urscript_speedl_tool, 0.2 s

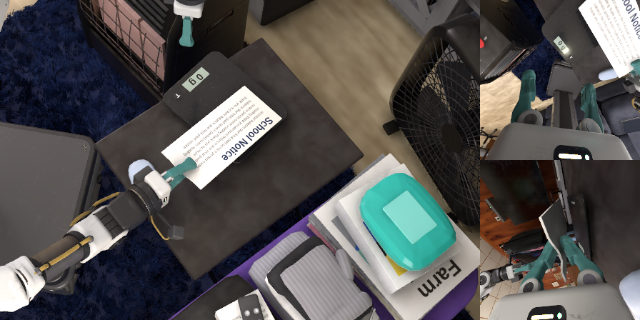R -20 1187 449, 73 15 67, -11 99 -10, 2. L -20 1042 679, 0 100 0, -15 0 -99, 72. Camera 1929, 6 93 36, 100 -7 0

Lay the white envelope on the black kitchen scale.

speedl(in_tool([-0.095, 0.014, 0.149, -0.14, -0.06, -0.01]), a=5) # right
rq_move(255) # right
speedl(in_tool([0.000, -0.002, 0.001, 0.00, 0.00, 0.00]), a=5) # left
rq_move(0) # left
